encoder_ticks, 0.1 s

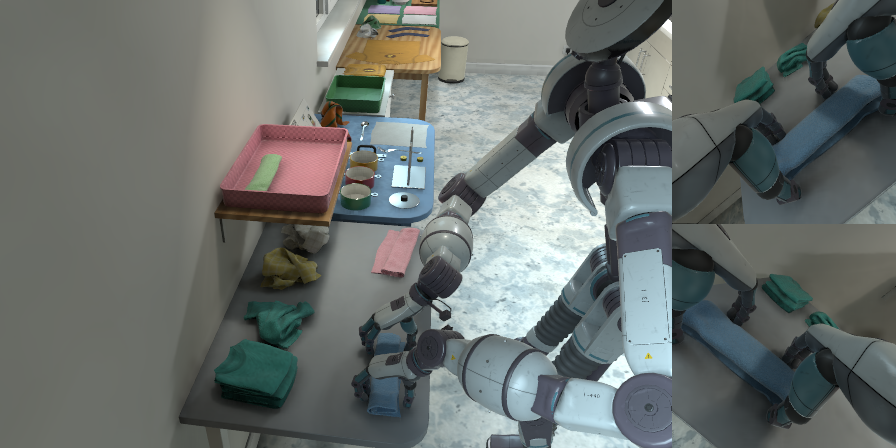R joints 50 14 -81 105 0 -86 73, 492 185 765, 2 -1 -100, 98 18 2, 83, tips 21 7 153, 30 110 155, 6 110 154. L joints 11 67 -35 119 19 -43 50, 488 348 761, 2 1 -100, -99 17 -2, 83, tips 21 -6 154, 30 -109 155, 5 -110 154. Torso joints 535. Base. Camera 456 1285 1892, 13 -82 -56, -99 -15 -1
2611,2206,1126,3247,2053,1072,2876,83,21,7,153,30,110,155,6,110,154,2178,2811,1648,3401,2268,1559,2612,83,21,-6,154,30,-109,155,5,-110,154,535,0,0,2048

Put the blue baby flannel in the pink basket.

2611,2206,1126,3247,2053,1072,2876,68,21,16,153,30,102,155,6,101,154,2178,2811,1648,3401,2267,1559,2612,70,21,-13,154,30,-102,155,5,-101,154,535,0,0,2048
